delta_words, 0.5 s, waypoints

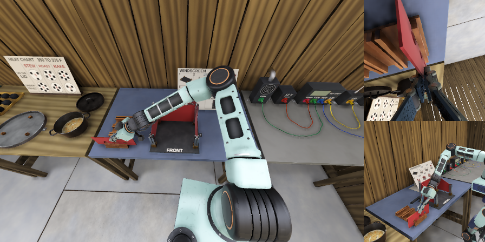R -381 640 345, -75 66 2, -3 0 -100, 2. Head 11 54. Camera 729, 0 81 59, 100 0 0

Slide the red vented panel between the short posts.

R right 10 up 61 near 1 tipaway 0 close 2
